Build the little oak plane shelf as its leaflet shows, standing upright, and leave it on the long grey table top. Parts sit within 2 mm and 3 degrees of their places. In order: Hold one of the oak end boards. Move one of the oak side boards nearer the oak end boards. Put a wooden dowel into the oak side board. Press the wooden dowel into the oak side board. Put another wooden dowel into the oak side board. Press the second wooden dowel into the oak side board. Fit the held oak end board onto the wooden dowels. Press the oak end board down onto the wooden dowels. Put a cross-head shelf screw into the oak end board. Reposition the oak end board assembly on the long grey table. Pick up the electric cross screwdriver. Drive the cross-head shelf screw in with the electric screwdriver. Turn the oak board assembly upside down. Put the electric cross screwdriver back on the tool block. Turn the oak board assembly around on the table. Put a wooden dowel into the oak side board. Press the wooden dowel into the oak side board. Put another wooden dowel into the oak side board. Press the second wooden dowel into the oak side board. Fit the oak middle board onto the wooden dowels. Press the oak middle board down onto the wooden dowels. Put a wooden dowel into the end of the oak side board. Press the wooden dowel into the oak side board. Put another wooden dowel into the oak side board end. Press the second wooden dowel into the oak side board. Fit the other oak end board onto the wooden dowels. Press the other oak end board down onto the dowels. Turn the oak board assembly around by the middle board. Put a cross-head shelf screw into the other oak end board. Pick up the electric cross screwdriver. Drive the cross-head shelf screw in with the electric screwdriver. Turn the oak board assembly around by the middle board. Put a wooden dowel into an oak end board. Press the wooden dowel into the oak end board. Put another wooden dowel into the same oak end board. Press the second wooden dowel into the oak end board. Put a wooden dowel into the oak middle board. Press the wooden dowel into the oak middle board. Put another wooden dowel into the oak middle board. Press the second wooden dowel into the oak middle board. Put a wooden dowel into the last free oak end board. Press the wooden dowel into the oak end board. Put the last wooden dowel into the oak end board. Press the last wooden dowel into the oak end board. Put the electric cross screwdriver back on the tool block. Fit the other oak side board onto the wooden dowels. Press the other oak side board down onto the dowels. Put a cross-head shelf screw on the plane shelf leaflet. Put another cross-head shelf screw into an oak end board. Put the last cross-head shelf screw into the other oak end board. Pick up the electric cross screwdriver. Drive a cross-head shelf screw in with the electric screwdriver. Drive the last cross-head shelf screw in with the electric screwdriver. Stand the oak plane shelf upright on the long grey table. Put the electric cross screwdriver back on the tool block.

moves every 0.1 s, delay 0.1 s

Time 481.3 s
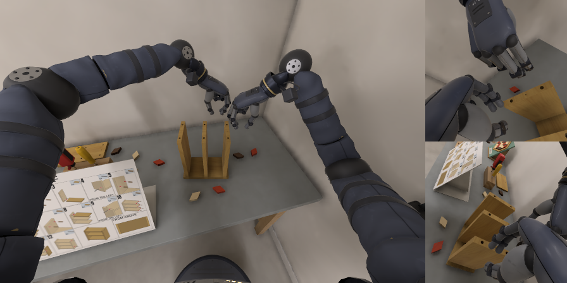C547 R525586349500600499401500517021t515529624i523564626m506565625r490540566l478539560e588587301 L504585368500600500402500482021t515472625i524436625m506435625r490460566l479461560e423536312 E500547

L500502500
R500501500
hold
hold
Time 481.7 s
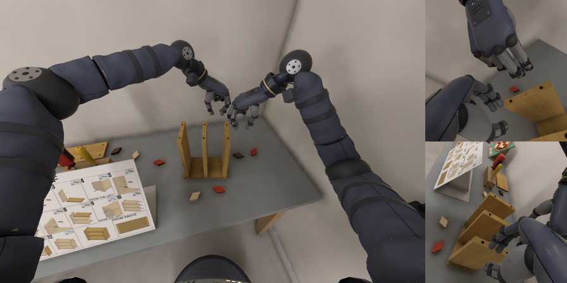C547 R525586348500600499401500517021t515529624i523564626m506565625r490540566l478539560e588587301 L504585368500600500402500482021t515472625i524436625m506435625r490460566l479461560e423536312 E500547

Lt500501500i500498501
Lt499509502i500488503m500493502r500501505l500500501
Lt499523502i499473502m499480503r500500523l501503513
Lt500534499i497467499m498469501r497477549l499491538
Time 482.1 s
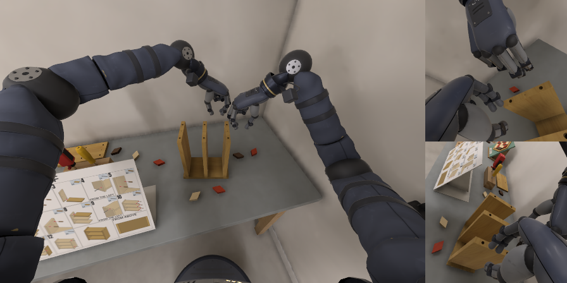C547 R525586348500600499401500517021t515529624i523564626m506565625r490540566l478539560e588587301 L504585368500600500402500482026t515474625i524432627m506434626r490460567l479461560e423536312 E500547

Lt501531496i497472496m498468498r497442549l493459546
Lm498478497r497441529l491438528
Lt500508498m499489498r500458505l495450505
Lr501482498l499473493
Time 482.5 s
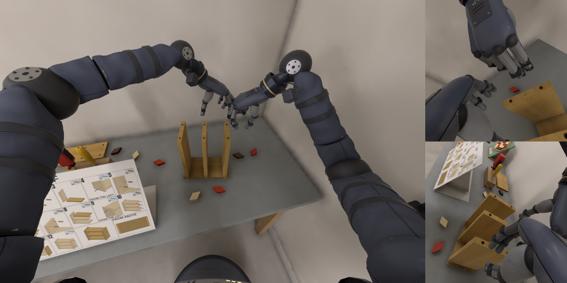C547 R525586348500600499401500517021t515529624i523564626m506565625r490540566l478539560e588587301 L504585368500600500402500482096t515510623i521396625m504397626r487412624l473424610e423536312 E500547

Ll501490495
Ll500494497
R502497504500504500500 Lt500487501i500508501m500509500r500508500l500506503
R507492512500510500500 Lt500483501i500512501m500512500r500511500
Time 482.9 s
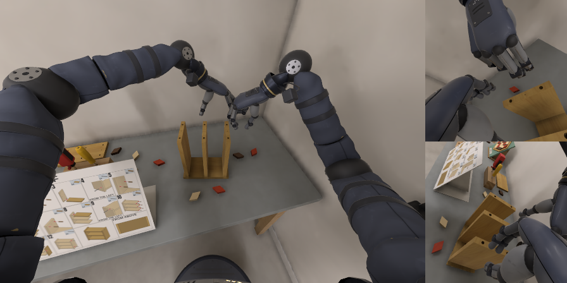C547 R525586348500600499401500517021t515529624i523564626m506565625r490540566l478539560e588587301 L504585368500600500402500482096t515512623i521394624m504394625r488394622l472396602e423536312 E500547

R511487519500515500500 Lt500485500i500514500m500512500r500511499
R514484524500518500500 Lt500487500i500512500m500512500r500510499l500505503
R515482526501520500500 L500499497502498497500t500486500i500513500m500512500r500511500l500512503
R515482527501520500500 L501498490506495491500t500493500i500513500m500512500r500513500l501516503
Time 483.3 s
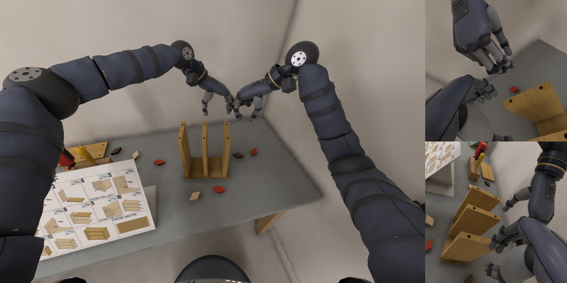C547 R529581356500600499407500537021t515529624i523564626m506565625r490540566l478539560e589583303 L504585368500600500402500482069t515494624i521411625m504408625r488408621l472405607e423536312 E500547

R514482526500520500500 L500496483510492486500t500495500i500510500m500512500r500512500l501514501
R513482525500520499500 L500495479512490484500t500497500i500505500m500505500r500505500l500505500
R512484523501518499500 L501495480511491484500i500502500m500505500r500505500l500502500
R511488518501514500500 L503497484508493487500t500497500i500501500m500502500r500503500l500501500e479488486
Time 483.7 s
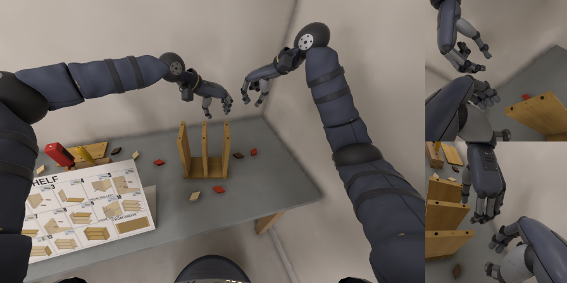C547 R536573368500600499423501564021t515529624i523564626m506565625r490540566l478539560e589576305 L505584363517598515406520473046t515484624i521424625m504423625r488422621l473422609e408536307 E500547

R510490515500512500500 L503498488506494489500t501491499i500506499m500504499
R509491514500511500500 L503499490506494490500t500499500i500501500m500501500e493481490
R506492512501509500500 L502500488505496492500i500499500e493492493
R504493510501507499500 L501500489504497493500e489510496
